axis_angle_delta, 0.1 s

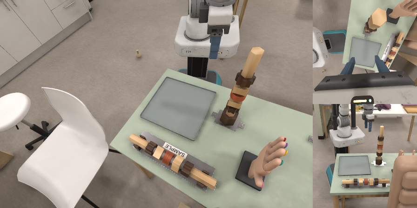R 537 70 343, 1 1 -100, 100 3 1, 60. Camera 951 47 656, -52 -24 -82, -23 96 -14

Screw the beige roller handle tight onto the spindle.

position: -1.8 -2.4 1.3; rotation: -0.88 0.48 0.01 0.3
